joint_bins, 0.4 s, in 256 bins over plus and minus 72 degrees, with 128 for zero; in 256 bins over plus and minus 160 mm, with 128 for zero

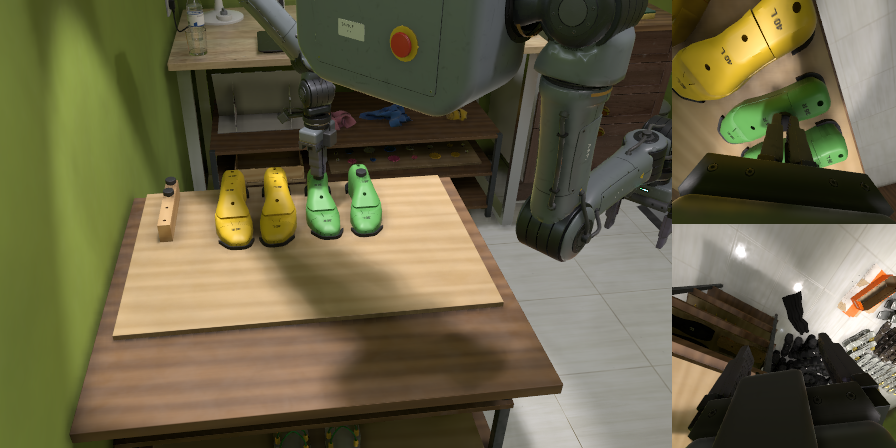R joints -1 0 4 100 1 -99 -5, 425 -276 161, 0 0 -100, 0 -100 0, 94. L joints 46 80 -102 109 -38 -23 32, 234 438 117, 0 0 -100, 97 23 0, 10. Torso joints 639. Base. Camera -768 -568 892, 61 57 -55, 68 -73 -1

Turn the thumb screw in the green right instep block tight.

128 128 128 129 128 128 128 255 133 127 122 128 129 128 55 28 127 128 128 128
